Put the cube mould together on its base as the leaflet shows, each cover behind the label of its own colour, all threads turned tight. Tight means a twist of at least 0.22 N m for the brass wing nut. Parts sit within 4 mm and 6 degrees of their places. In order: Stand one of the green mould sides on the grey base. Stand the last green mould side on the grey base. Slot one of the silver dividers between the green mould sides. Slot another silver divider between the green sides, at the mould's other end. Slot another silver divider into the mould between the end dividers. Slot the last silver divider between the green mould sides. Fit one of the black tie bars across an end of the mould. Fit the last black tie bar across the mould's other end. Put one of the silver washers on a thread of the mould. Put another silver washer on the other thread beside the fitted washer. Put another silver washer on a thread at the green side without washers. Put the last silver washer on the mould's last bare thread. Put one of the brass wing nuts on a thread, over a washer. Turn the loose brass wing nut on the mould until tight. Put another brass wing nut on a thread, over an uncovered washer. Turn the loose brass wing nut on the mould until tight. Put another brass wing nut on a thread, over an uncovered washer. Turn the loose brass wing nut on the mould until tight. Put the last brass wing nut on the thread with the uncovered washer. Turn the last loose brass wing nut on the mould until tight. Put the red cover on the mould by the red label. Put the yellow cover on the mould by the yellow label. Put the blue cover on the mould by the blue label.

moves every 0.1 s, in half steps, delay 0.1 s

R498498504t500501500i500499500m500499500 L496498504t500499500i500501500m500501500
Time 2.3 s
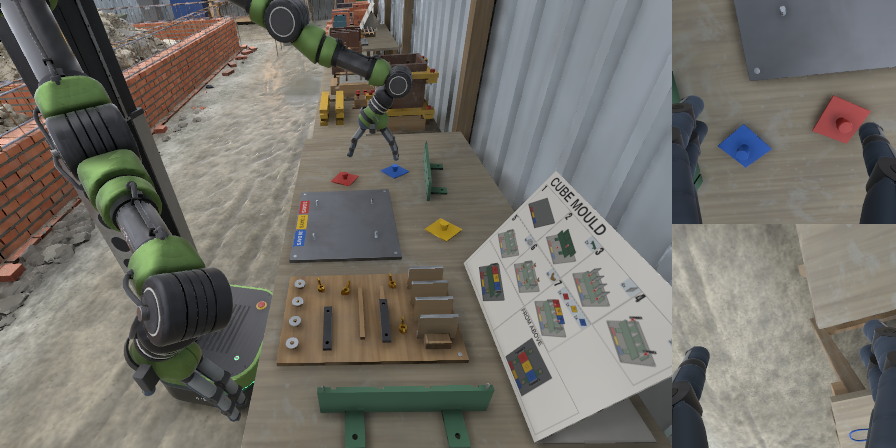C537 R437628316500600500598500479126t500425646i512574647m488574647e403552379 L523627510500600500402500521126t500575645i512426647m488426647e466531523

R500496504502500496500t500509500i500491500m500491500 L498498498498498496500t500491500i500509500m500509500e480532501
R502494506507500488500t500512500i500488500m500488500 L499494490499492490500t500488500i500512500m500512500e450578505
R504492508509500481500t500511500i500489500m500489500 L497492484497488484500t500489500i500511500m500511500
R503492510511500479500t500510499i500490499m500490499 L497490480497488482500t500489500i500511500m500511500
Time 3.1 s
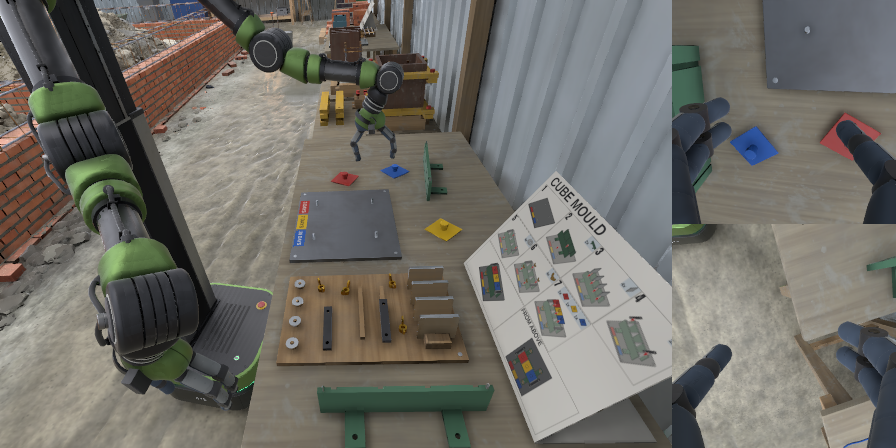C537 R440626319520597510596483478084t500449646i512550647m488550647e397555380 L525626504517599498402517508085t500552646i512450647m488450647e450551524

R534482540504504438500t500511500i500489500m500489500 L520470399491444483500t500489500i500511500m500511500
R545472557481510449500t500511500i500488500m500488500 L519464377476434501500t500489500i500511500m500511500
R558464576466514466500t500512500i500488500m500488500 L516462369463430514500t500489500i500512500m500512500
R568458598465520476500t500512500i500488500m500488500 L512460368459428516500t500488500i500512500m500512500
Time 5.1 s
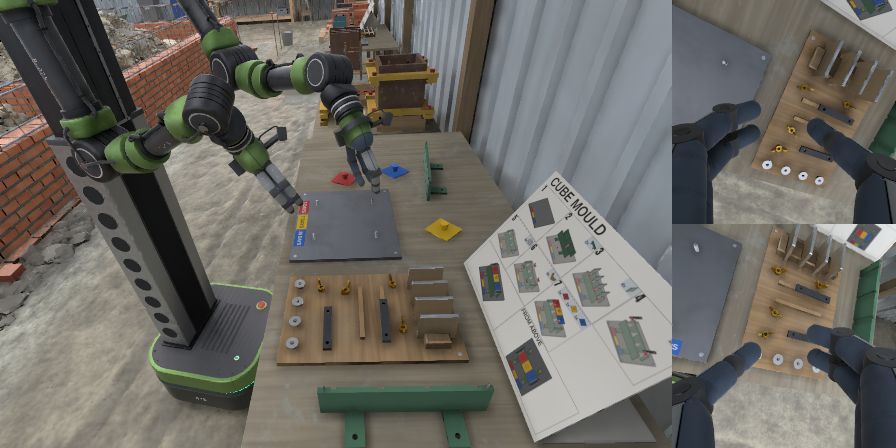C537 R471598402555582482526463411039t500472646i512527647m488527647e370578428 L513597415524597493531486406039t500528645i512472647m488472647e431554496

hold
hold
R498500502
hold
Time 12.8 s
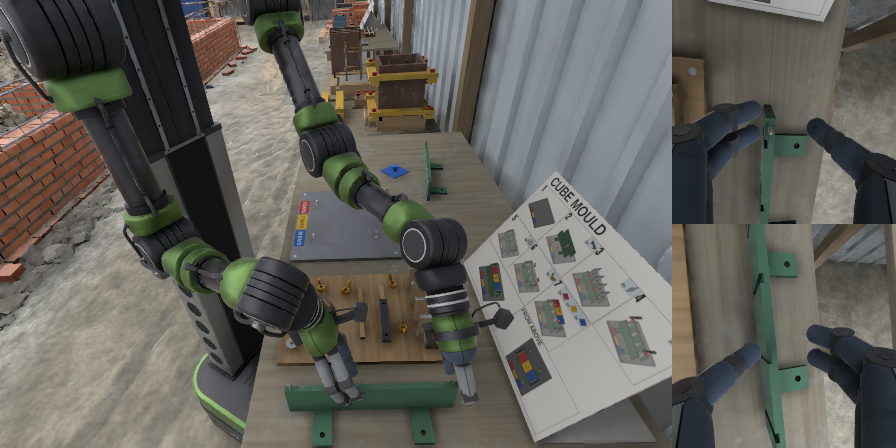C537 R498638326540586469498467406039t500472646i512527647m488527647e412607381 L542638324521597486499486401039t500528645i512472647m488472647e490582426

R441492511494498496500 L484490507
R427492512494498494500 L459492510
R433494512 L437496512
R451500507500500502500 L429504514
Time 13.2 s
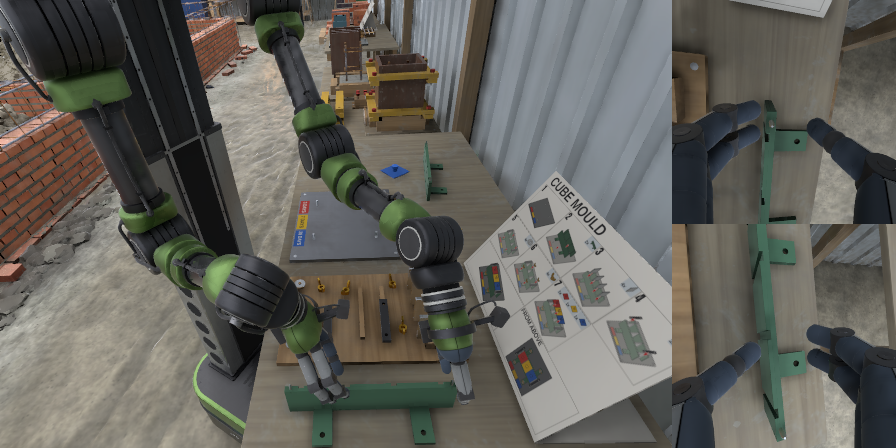C537 R489637327543584467498465406039t500472646i512527647m488527647e404608388 L538637325520597486498486401039t500528645i512472647m488472647e487585429

R470506504506500506500 L437506512
R488506501506500506500 L459506510
R496504502504500504500
hold
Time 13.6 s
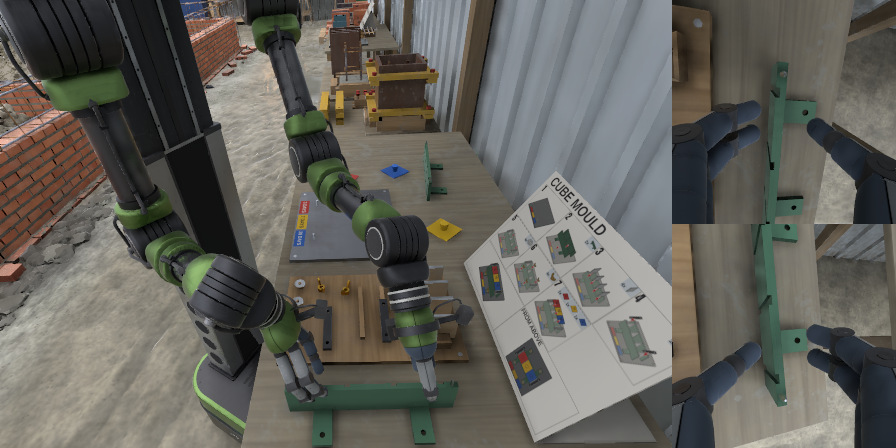C537 R483638327541586469499467406039t500472646i512527647m488527647e404608389 L528638326521597486498486401039t500528645i512472647m488472647e483589431

hold
hold
hold
hold
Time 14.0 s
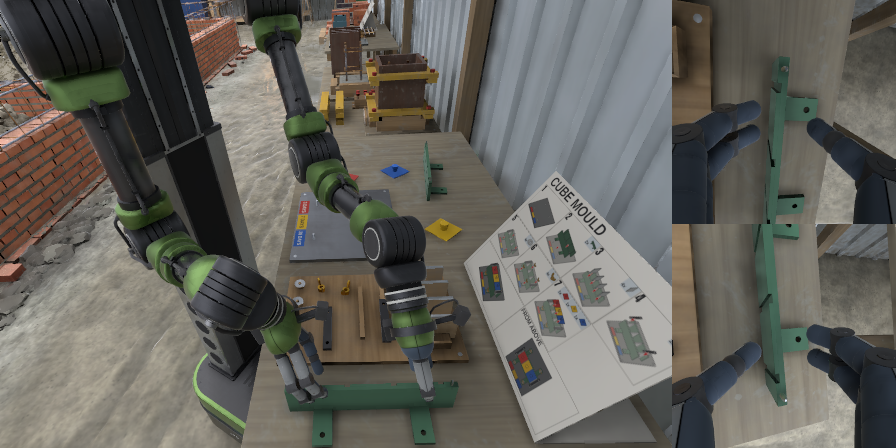C537 R483638327540586470499467406039t500472646i512527647m488527647e404608389 L527638326521597486498486401039t500528645i512472647m488472647e482589432

R502520502t500505500i500494500m500494500 L500520502t500495500i500506500m500506500
R502540502 L500540502500498500500
R502552502t500505500 L500552504i500506500m500506500
R500548502t500505500i500494500m500494500 L500548504t500495500i500506500m500506500
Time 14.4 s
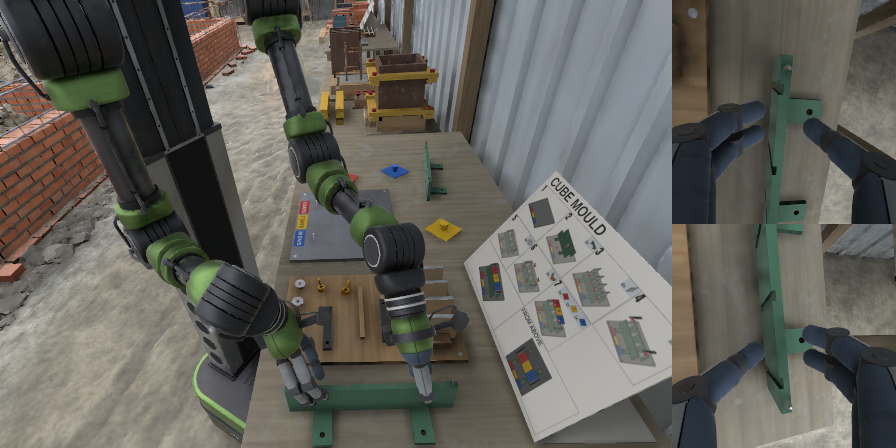C537 R483642327540586470499467405030t500475646i512523647m488523647e403608389 L527642326521597486499486401030t500525645i512477647m488477647e482589432

R500538502t500505500i500494500m500494500 L500538504t500495500i500506500m500506500
R498528502t500505500i500494500m500494500 L500528502i500506500m500506500
Rt500505500i500494500m500494500 L500514502t500495500i500506499m500506499
R500504502t500505500i500494500m500494500 Lt500495500i500506499m500506499
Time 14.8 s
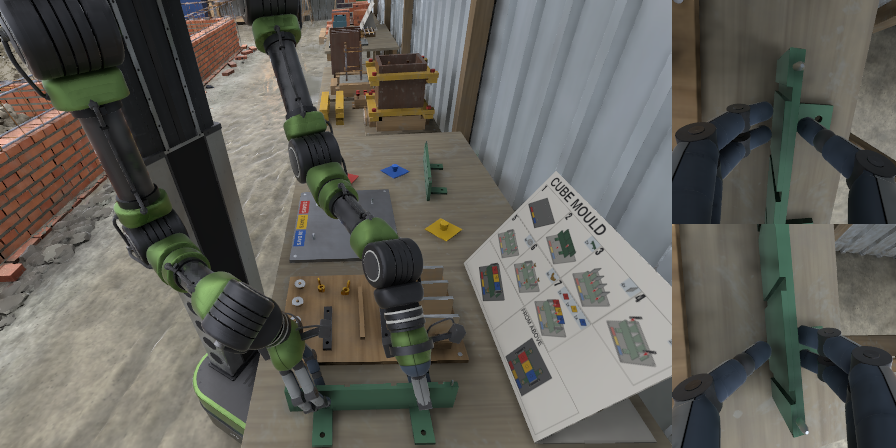C537 R483650327540586470499467405017t500482646i512516647m488516647e402608390 L528649326521597486499486401018t500519645i512484647m488484647e483589431

Rt500505500i500494500m500494500 Li500506500m500506500
Rt500505500i500494500m500494500 Lt500495500
Rt500505500i500499500m500494500 Lt500495500i500501500m500499500
Rt500500499i500499499m500494500 Li500499499
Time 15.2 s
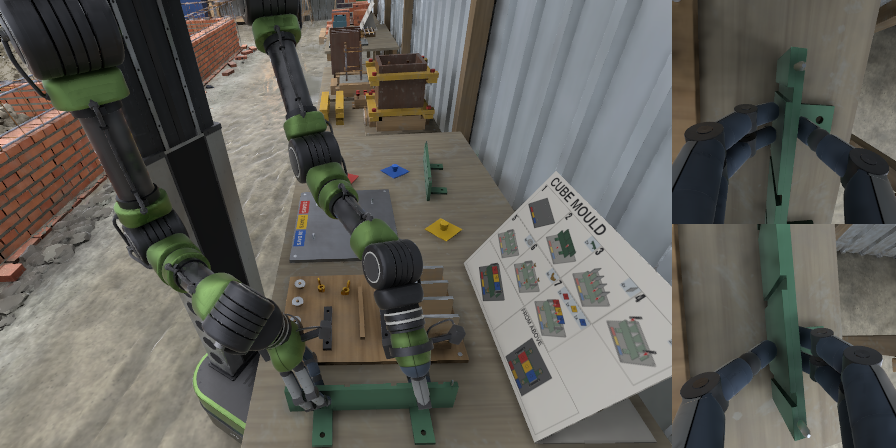C537 R483650327540586470499467406008t500486646i512513648m488510647e402608390 L528649327521597486499486401008t500513645i512488647m488487647e483589431

Rt500506498i500493497m500495498 Lt500499500i500502499m500502499
Rt500518491i500483493m500486493 Lt500490495i500511496m500512496
Rt500528484i500475488m500479488 Lt500479488i500521491m500521491
Rt500531481i500473486m500476486 Lt500471482i500526487m500526487
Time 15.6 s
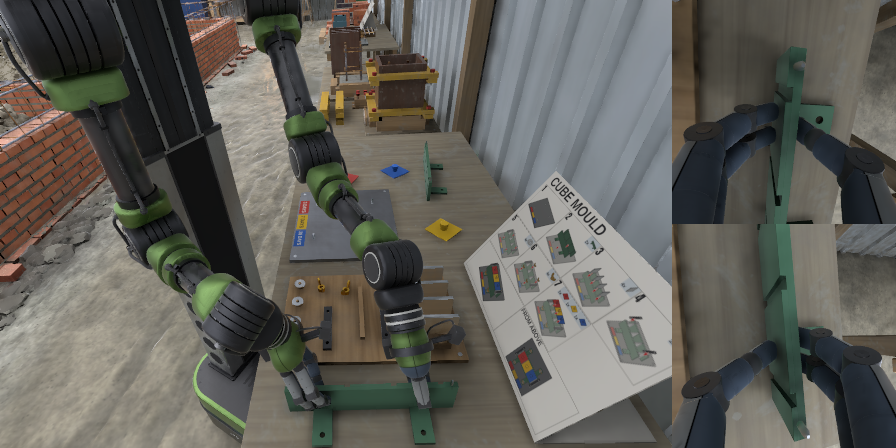C537 R484650327540586470499467405004t500488644i512511647m488508647e402608390 L528650327521597486499486401004t500511644i512490646m488489646e483589431

hold
Rt500529483 Lt500473483m500524488
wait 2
R498490504 L498490502
R498482504 L498482502
R498470502 L500470502
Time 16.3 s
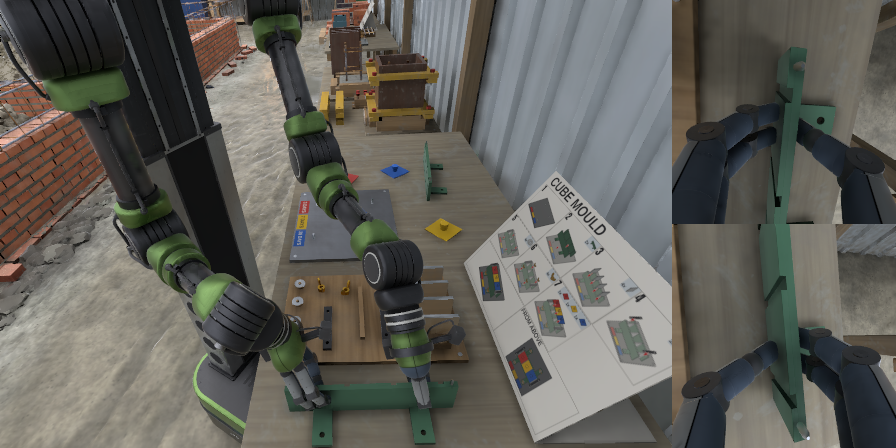C537 R483650327540587470499468405004t500488644i512511647m488508647e402608390 L528650327520597487499487401004t500510644i512490646m488489646e483589431

R500458502 L500456502
R500444504 L500442504
R498438506 L498430506
R496444506 L498444506
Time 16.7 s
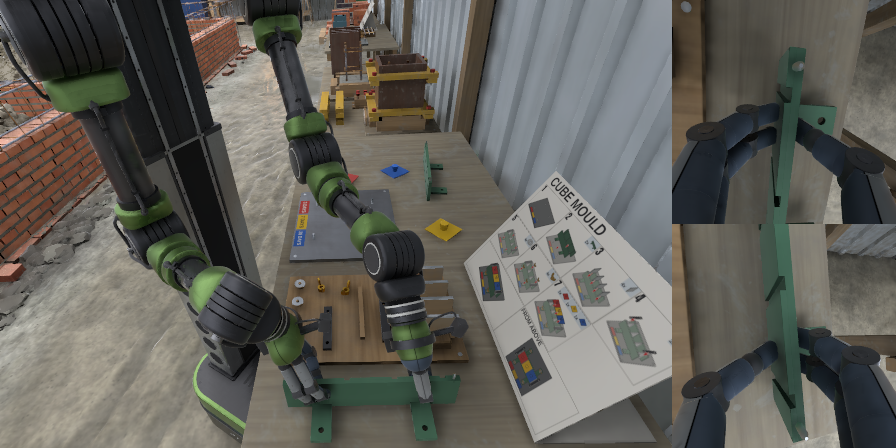C537 R484642327540586470499468405004t500488644i512510647m488508647e403608389 L528642326521597486499486401004t500510644i512490646m488489646e482589432

L498466504
hold
R498494504
hold
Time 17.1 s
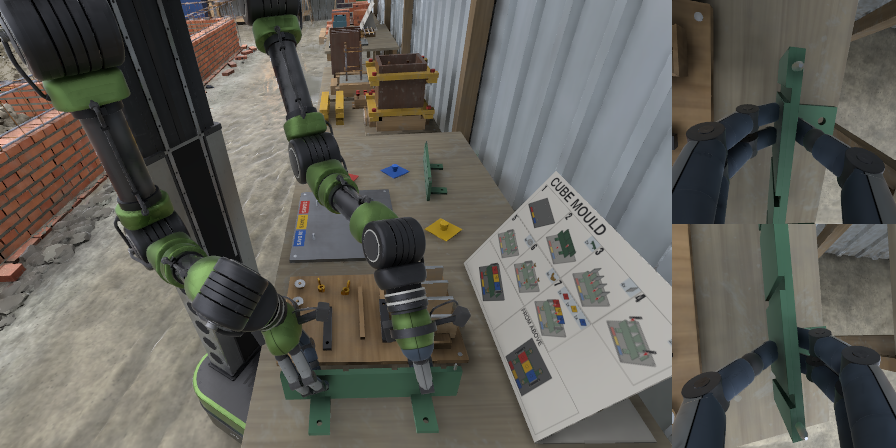C537 R483638327540586470499467405004t500488644i512510647m488508647e404608389 L528638326521597486499486401004t500510644i512490646m488489646e482589432

R498492506
R498484506e502490496 L498482504e502488498
R498468506e504474496 L498466504e502472498
R498448504e504458496 L498446504e502456496
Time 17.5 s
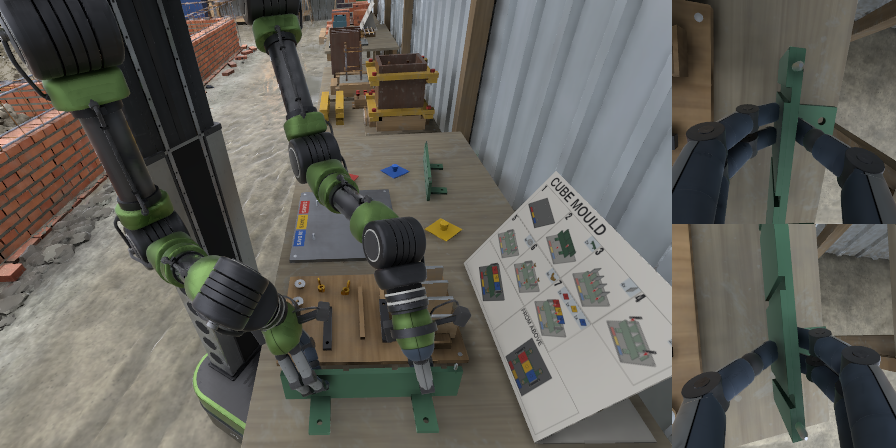C537 R483637327540586470499467405004t500488644i512510647m488508647e404606389 L528637326521597486499486401004t500510644i512490646m488489646e482588432

R498434504e506450494 L498434504e502448496
R496434504e506448494 L498432504e502446496
R498436506e504450494 L498436504e502446496
R498442504e504450496 L498440504e502448496
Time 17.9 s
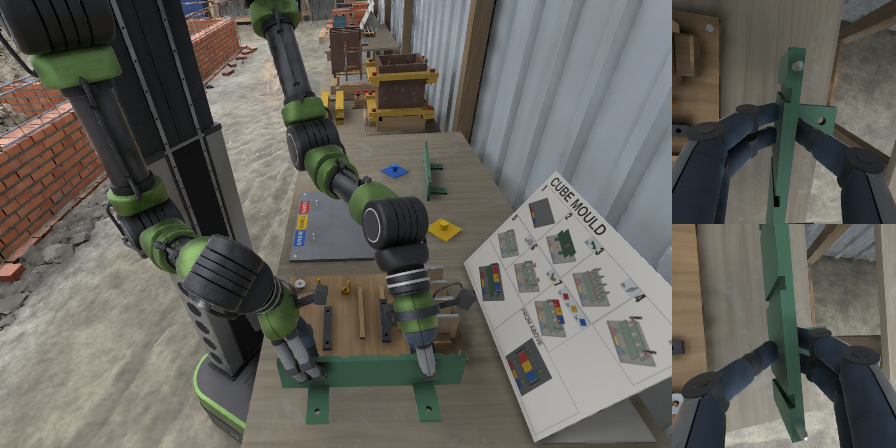C537 R483626327540586470499467405004t500488644i512510647m488508647e404597388 L527626326521597486499486401004t500510644i512490646m488489646e482579432

R498452504e502450498 L500452504e502448498
R498470504e500462500 L498468504t500474484i500524488m500525487e502460498
hold
Ri500475487m500476486 L498492506
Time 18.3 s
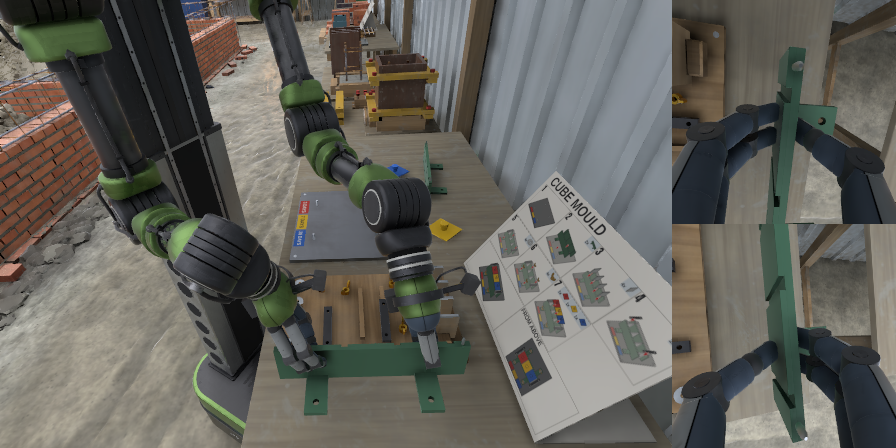C537 R484621327540586470499467405004t500488644i512510647m488508647e404591388 L528621326521597486499486401004t500510644i512490646m488489646e482572432

hold
hold
hold
B499501503
B496502512
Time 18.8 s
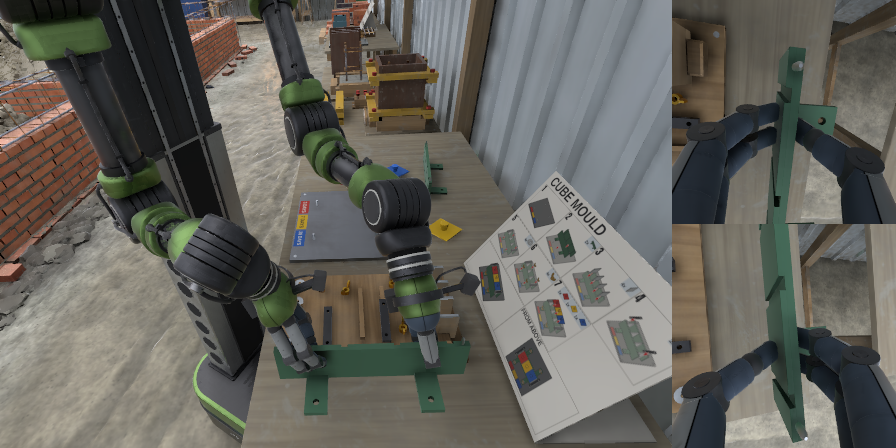C537 R484621327540586470499467405004t500488644i512510647m488508647e404590389 L528621326521597486499486401004t500510644i512490646m488489646e482572432

B491505526
B486508541
B482510554
B479511563
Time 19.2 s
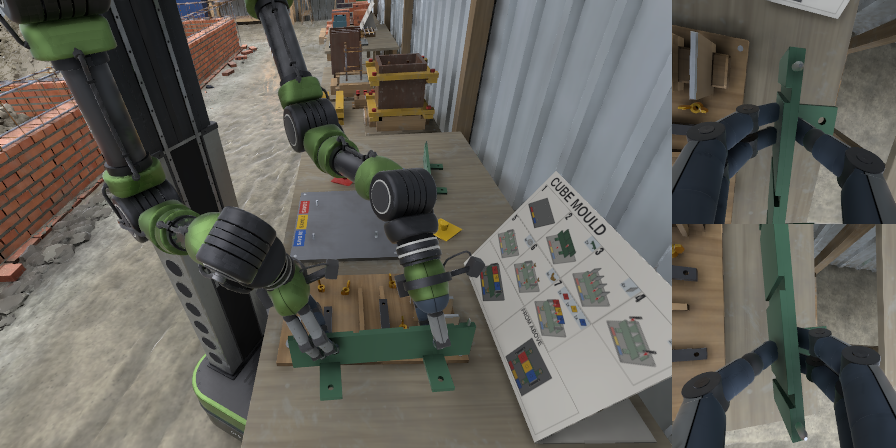C537 R492621338543586474508468406004t500488644i512510647m488508647e407590393 L536621341522597489509487401003t500510644i512490646m488489646e480572445

B476512569
B475513573
B475513573
B476512569
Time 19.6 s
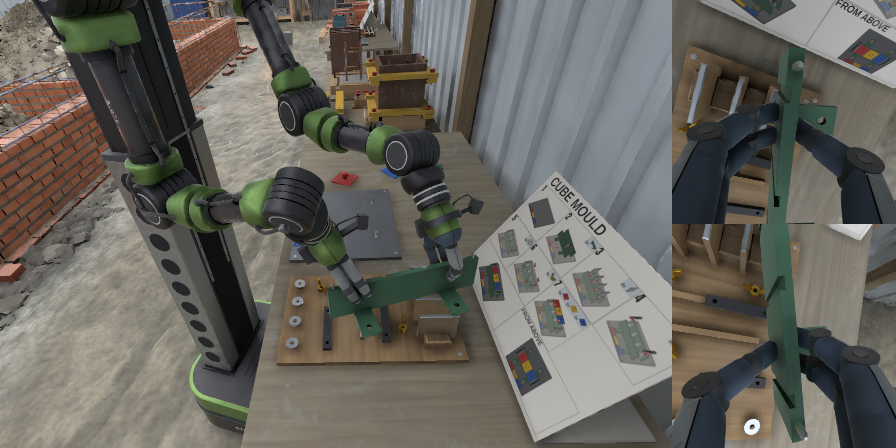C537 R506621366548586483527467410004t500488644i512510647m488508647e412590403 L548621379524597493529486405003t500510644i512490646m488489646e472572469

B478511563
B482509554
Rt500528484m500475485 B487507542
B491505528
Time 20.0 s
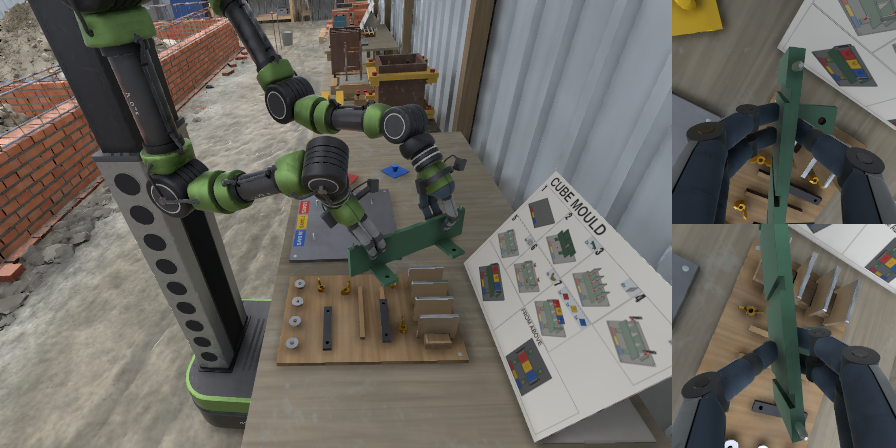C537 R513621392550586492543467416004t500488644i512510647m488508647e414590410 L552621412525597497545486412003t500510644i512490646m488489646e463572485

B496503513
hold
hold
hold
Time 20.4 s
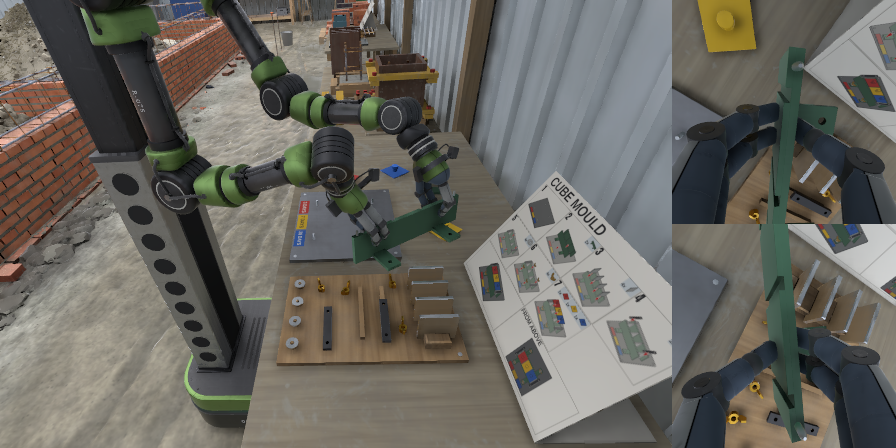C537 R515621397550586494546467417004t500488645i512510647m488507646e415590411 L553621419525597498549486414003t500510644i512490646m488489646e462572488

hold
hold
hold
hold
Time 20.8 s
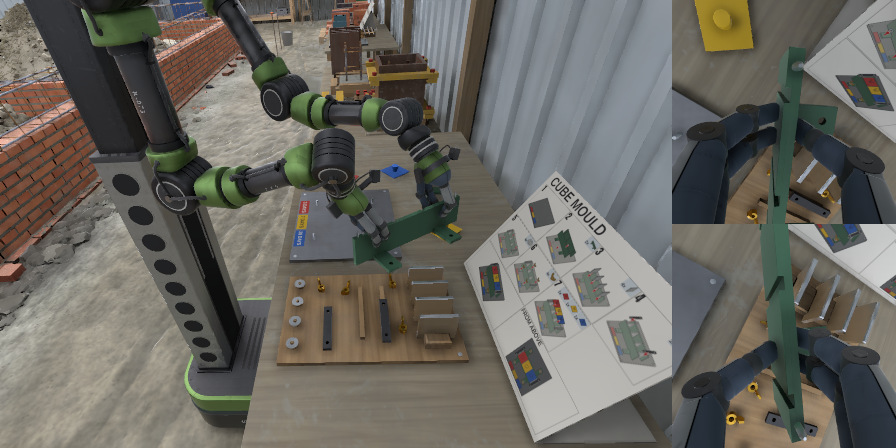C537 R514621397550586494546467417004t500488645i512510647m488507646e415590411 L553621418525597498548486414003t500510644i512490646m488489646e461572488

hold
hold
R478502535500506500500 L483500525500506500500
R460510568500512500500 L469508550500514500500
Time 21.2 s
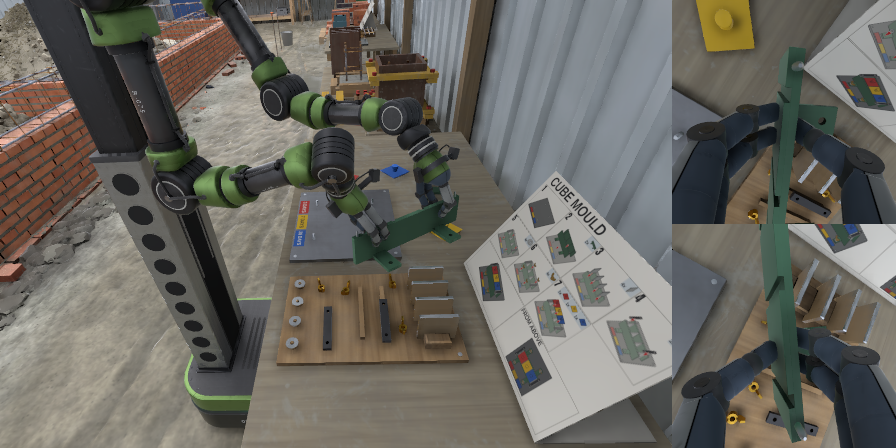C537 R515621397550586494546467417004t500488645i512510647m488507646e414590412 L553621419525597498548486414003t500510644i512490646m488489646e461572488

R444518599502518500500 L456518574500518500500
R439518611502520500500 L451518579500520500500
R439520613502522500500 L451520581502522500500
R439522611502522500500 L451522577502522500500
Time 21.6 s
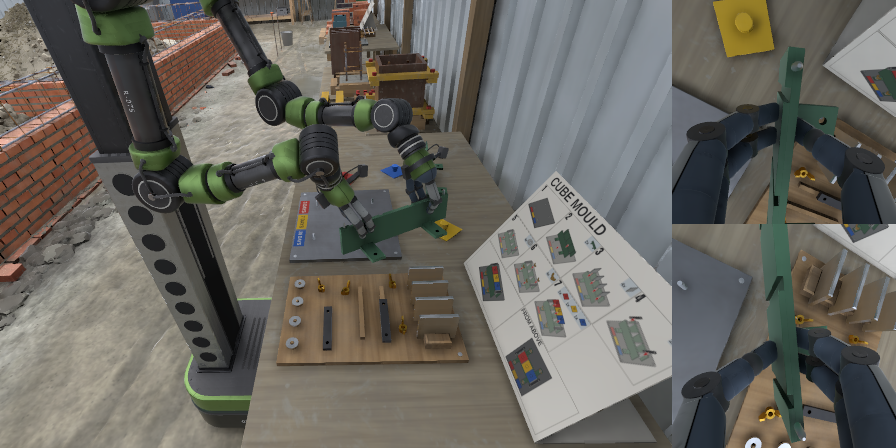C537 R507625411549587489538468413004t500488645i512510647m488507646e402589413 L547625429524597497540487409003t500510644i512490646m488489646e455578496

R444524609504522500500 L453524575502522500500
R444524609504522500500 L451524575502522502500
R443524611504520500500 L451522577502522500500t500474485m500526486
R441524613502520498500 L449522579502522500500
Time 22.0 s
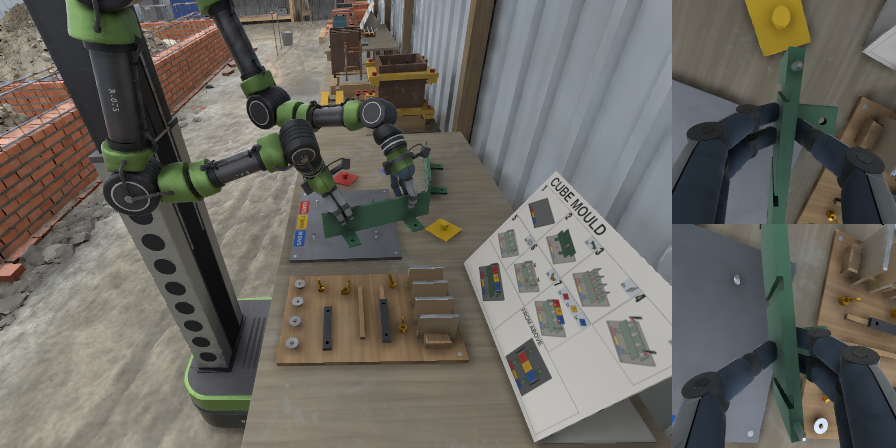C537 R496631433546587483524469408004t500488645i512510647m488507646e390587404 L538631444523597494526488404003t500510644i512490646m488489646e444585507

R441524613502520498500 L447522579502522500500
R443524613504522500500 L447522579502522500500
R445524613504522500500 L447522577502522500500
R445524611504522500500 L448522575502522500500
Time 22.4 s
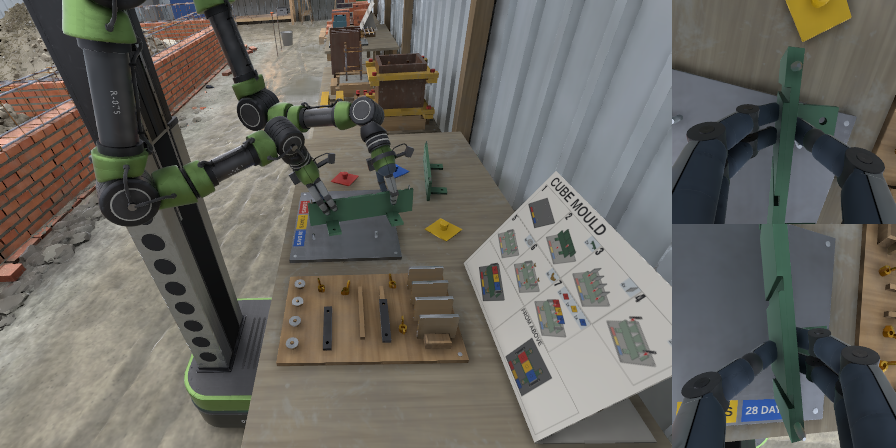C537 R487635450544587478513470405004t500488645i512510647m488507646e393586396 L530635456523597493514489402003t500510644i512490646m488489646e436588513

R450524603504520500500 L450524569502520502500
R457524590504516500500 L456524562502518502500
R470526562502512500500 L467524542502512500500
R482526533 L481524523
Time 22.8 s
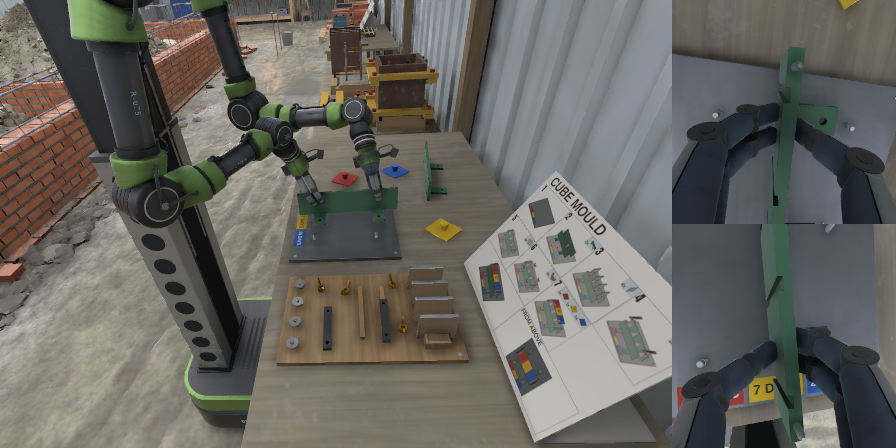C537 R478641469542587475501472404004t500488645i512510647m488507646e404588396 L522641469521597491501490400003t500510644i512490646m488489646e427590518

R491522512 L489520509
R496514502 L496514502
R498510500 L496508500
R498506500 L496504498
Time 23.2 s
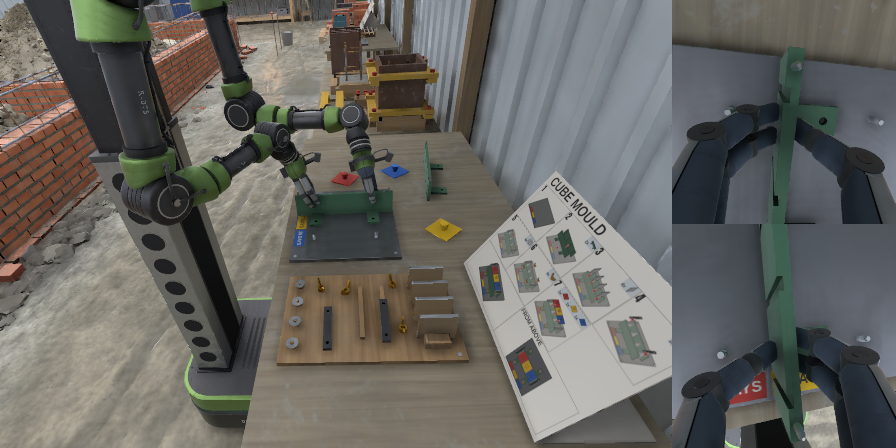C537 R476646473541588474498472404004t500488645i512510647m488507646e406589398 L520646472521597491498491400003t500510644i512490646m488489646e425590519

L496500500
hold
hold
R498504500t500522489i500481491m500480489 L496500500t500480489i500518491m500520490
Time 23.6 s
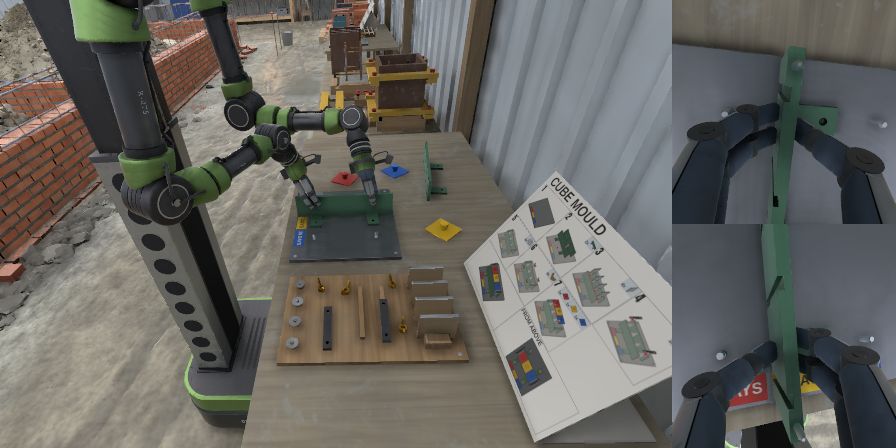C537 R476647473541588474498473404004t500488645i512510647m488507646e406589398 L520647472521597491499491400003t500510644i512490646m488489646e425590519

R498502500t500508497i500493498m500493497 Lt500493497i500507497m500507497
Rt500499500i500501500m500501500 L496498500t500501500i500499500m500499500
R498498500t500498500i500502500m500502500 L498492502t500502500i500498500m500498500
R498484500t500496500i500502500m500502500 L498464502t500502500i500496500m500497500
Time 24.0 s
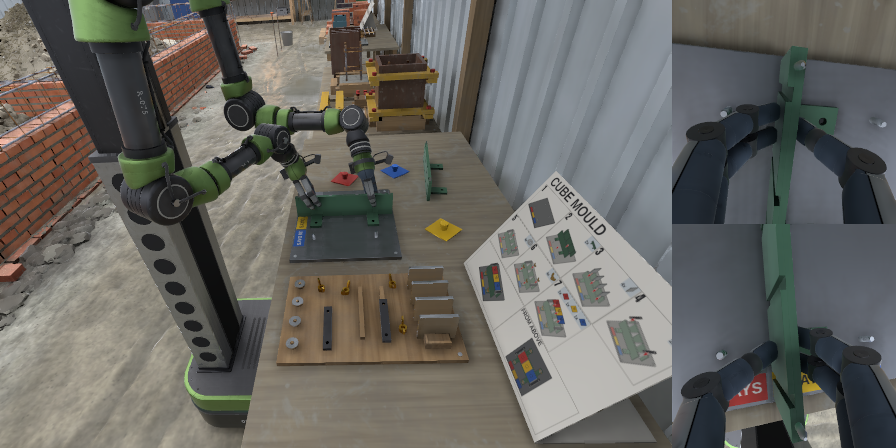C537 R476647473541588474498473404007t500487645i512512647m488510647e406589398 L520647472521597491499491400007t500513645i512489646m488488646e425590519

R498468500t500496500i500503500m500503500 L498434504t500503500i500496500m500496500
R498456500t500487500i500513499m500516499 L495424510502504502500t500513500i500487500m500488500
R498454500t500487500i500515499m500518499 L493432520502512502500t500517500i500486500m500487500
R502460498t500490501i500512500m500514500 L488444541504526504500t500513500m500489500
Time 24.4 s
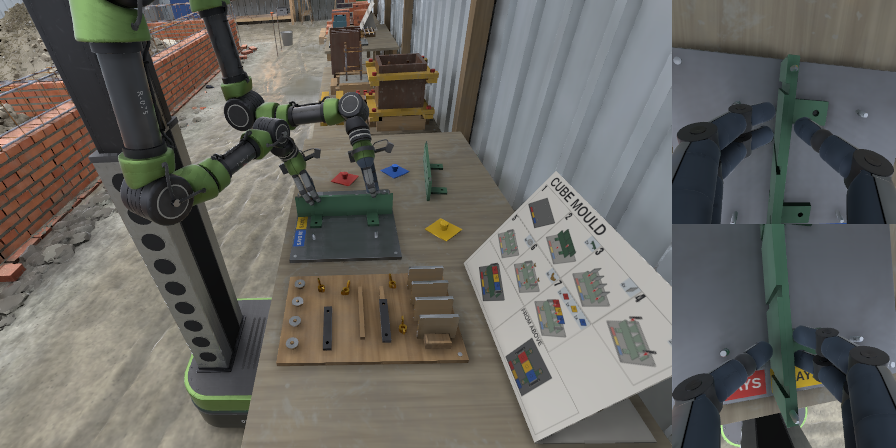C537 R476640473541588474498473404028t500476645i512522647m488521646e406589398 L519635473520597491496492400027t500524645i512479646m488479646e426590519

R506468496500500502500i500506500 L482454565508540504500t500505500
R508474494 L473466593514558499500
R513474491500502504500 L463476610521572489500
R533472480501504510500 L457486610527578476500
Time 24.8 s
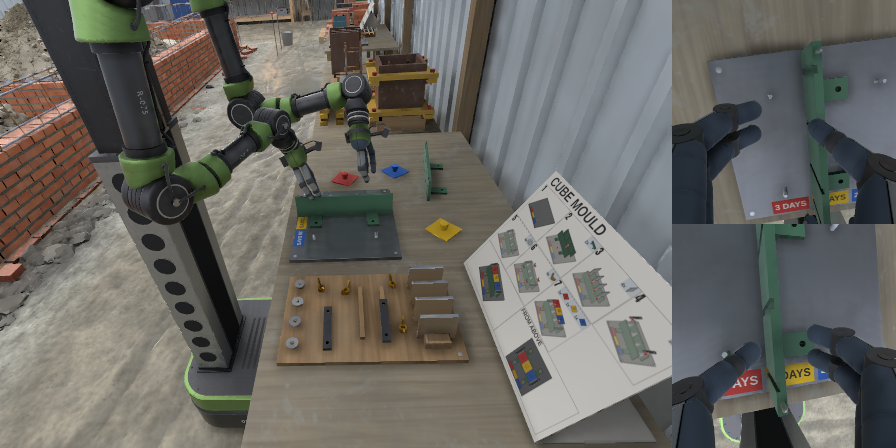C537 R478635472539588474498473404039t500471646i512528647m488527647e406589399 L515628488519598492465499406039t500529645i512473646m488473646e427590520

R560470465501506518500 L454494597532576462500
R591476449502508530500 L455502582539572456500
R614482441504508536500 L454506569545570457500
R622492443506510540500 L454508559548572463500
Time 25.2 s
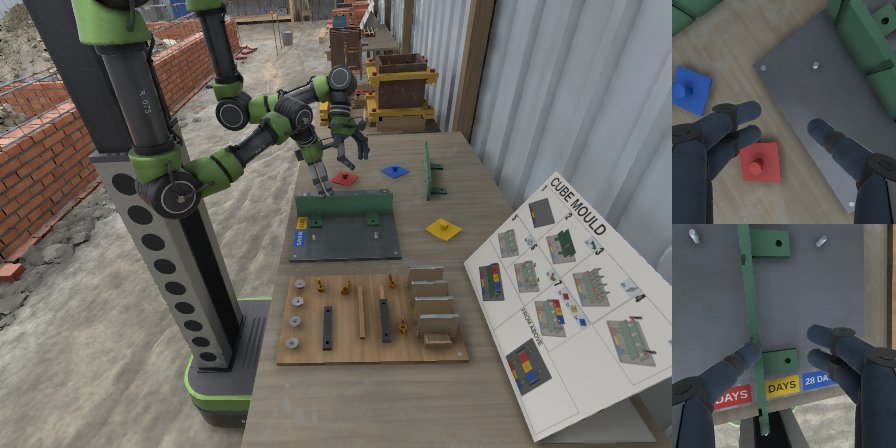C537 R489632466527593474498474404039t500471646i512528647m488527647e408590405 L509628502538592498434526429039t500529645i512473646m488473646e417590522

R617498453506510542500 L453508551552574471500
R602500470506510542500 L452508537553576481500
R589500487506510542500 L450506525553576487500
R572502510506510542500 L449506507551580493500
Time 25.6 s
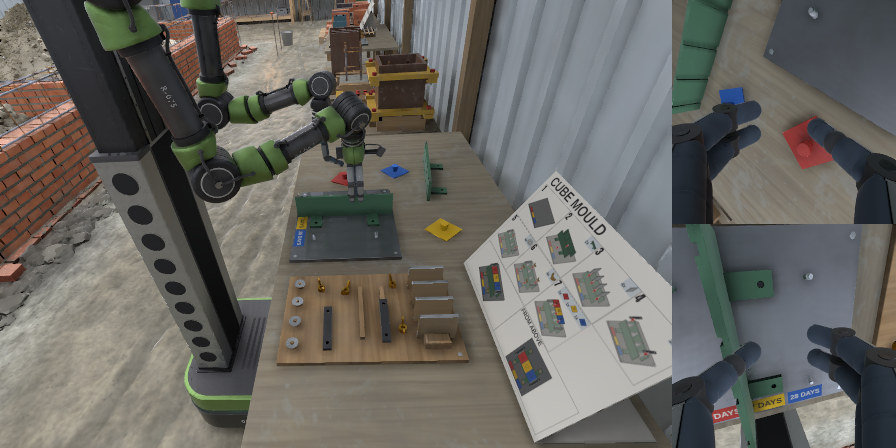C537 R509632459499597477499477403039t500471646i512528647m488527647e428589418 L501629511554584504419554477039t500529645i512473646m488473646e402589523

R558502529506512542500 L448506493546582497500
R543502549508512543500 L447506475542584500500
R533504560508510541500 L448506461538584502500
R519510555506508532500 L449506443534586502500
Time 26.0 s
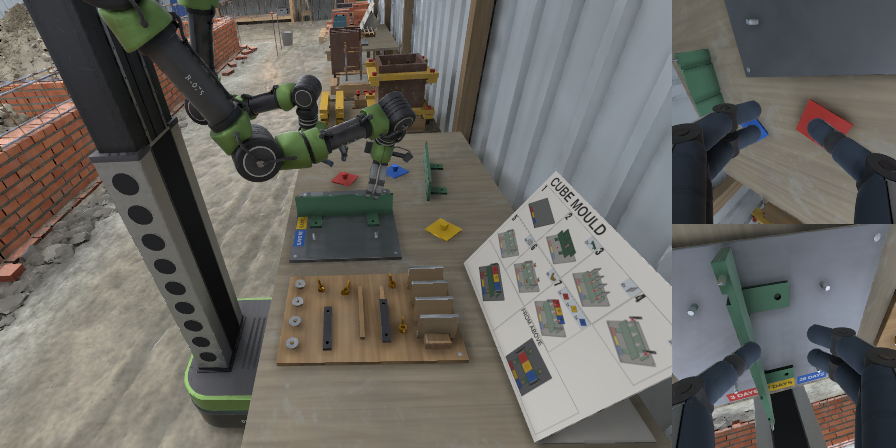C537 R519632465472594481498480402039t500471646i512528647m488527647e451582425 L493630509557582499423554535039t500529645i512473646m488473646e393587528

R508514543505506520500 L450508429532586504500
R501512524503504510500 L451508411528588504500
L452508399526588504500
L453508387522586501500
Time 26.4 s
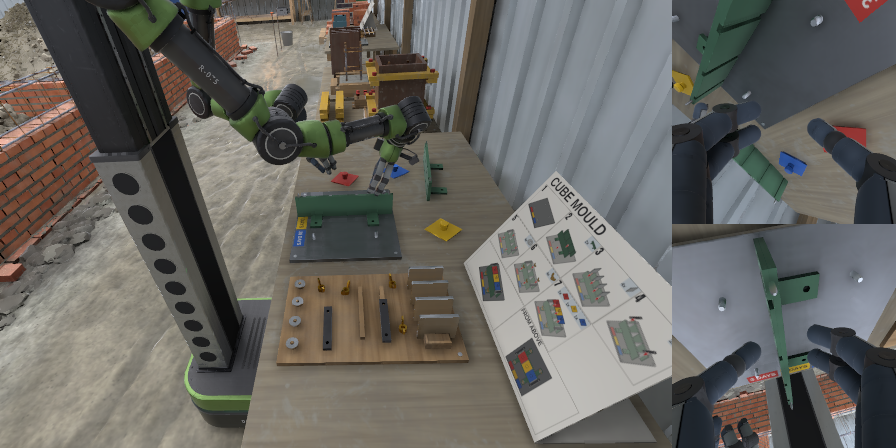C537 R520635472459590485497482402039t500471646i512528647m488527647e463575431 L483632493549585484459539583039t500529645i512473646m488473646e394585540

L457510385518580499500
L466510402510564499500
L474510426502544498500
L484506459498524498500
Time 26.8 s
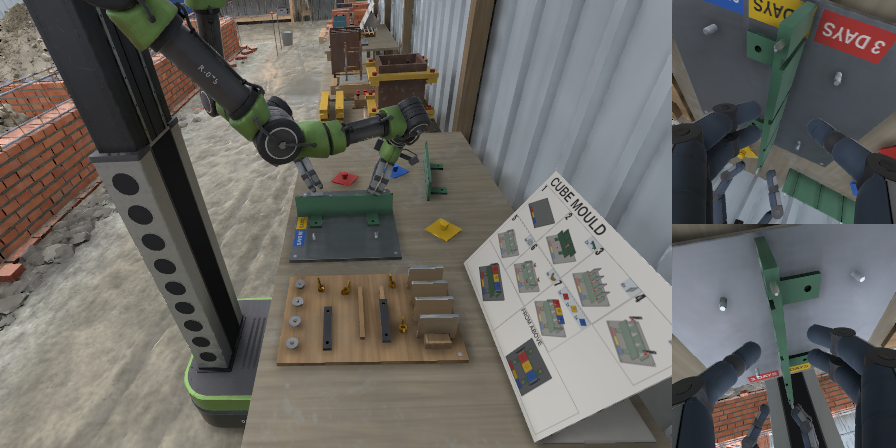C537 R520635472459590485497482402039t500471646i512528647m488527647e463575431 L477634475541587472497532595039t500529645i512473646m488473646e401587542

hold
L496500496
hold
hold
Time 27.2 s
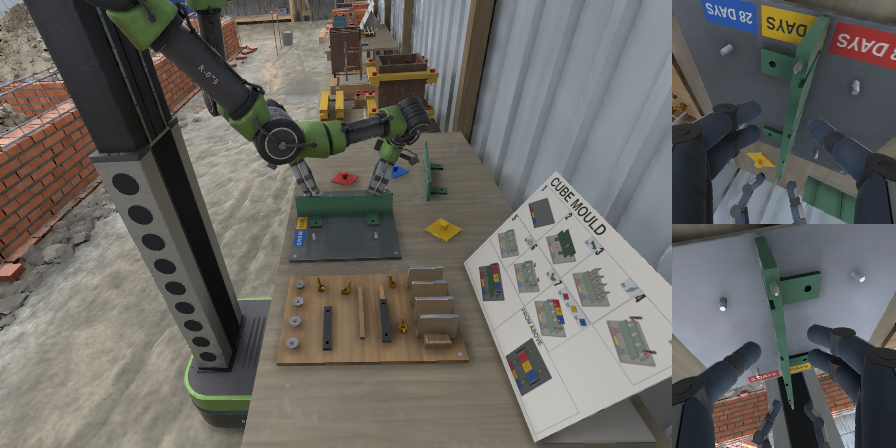C537 R520635472459590485497482402039t500471646i512528647m488527647e463575431 L476635473540586469502533594039t500529645i512473646m488473646e402587543

hold
hold
L498500498
R498498498
L498500498
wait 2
R498520496t500506500i500495500m500495500 L498520498500502500500t500496500i500505500m500505500
R496542496 L498542498
